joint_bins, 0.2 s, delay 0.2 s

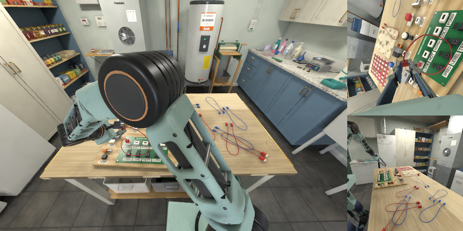R joints -55 33 19 100 -67 57 -14, 404 457 186, 68 -4 -73, -59 -61 -52, 21. Torso joints 416. Base. Camera 3 140 678, 73 5 -68, 6 -100 0

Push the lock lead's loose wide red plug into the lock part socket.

122 142 127 115 117 133 97 0 128 128 128 128
